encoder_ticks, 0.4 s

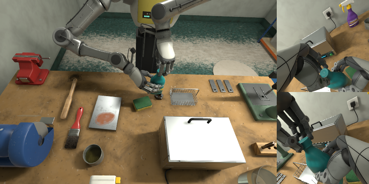R joints 38 54 -68 125 11 -23 119, 521 -2 137, -15 87 -47, 99 17 0, 41, tips 14 22 134, 25 80 135, 6 80 136, -11 77 131. L joints 115 36 -100 112 -104 78 -61, 522 4 227, 0 1 -100, -96 -29 0, 23, tips 15 -28 134, 26 -68 136, 5 -67 136, -11 -60 131. Torso joints 792. Camera 1007 -113 721, -58 2 -81, -1 100 3
2475,2662,1277,3472,2170,1784,3403,41,14,22,134,25,80,135,6,80,136,-11,77,131,3361,2452,915,3318,866,2939,1349,23,15,-28,134,26,-68,136,5,-67,136,-11,-60,131,792

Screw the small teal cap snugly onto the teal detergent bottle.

2474,2663,1279,3472,2169,1787,3402,26,11,66,116,23,54,128,6,65,131,-11,69,130,3351,2364,910,3180,1018,3097,1596,27,15,-26,134,26,-72,136,5,-71,136,-11,-64,131,792
